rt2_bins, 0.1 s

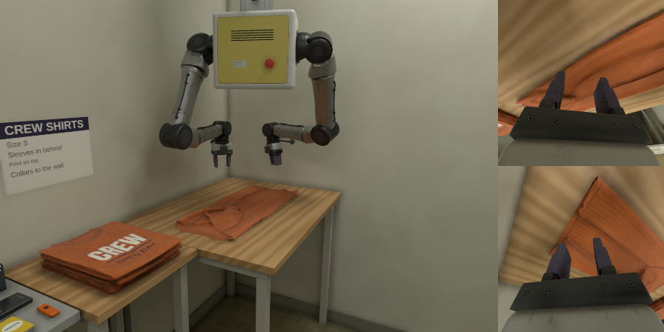R 378 -40 937, -5 -17 -98, -87 -48 12, 40. L 200 200 954, 0 0 -100, 50 -86 0, 50. Base. Camera -1371 -251 1302, 96 19 -21, 20 -98 1

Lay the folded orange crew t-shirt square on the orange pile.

0 127 124 126 128 128 128 98 136 124 126 128 128 128 97 128 128 128
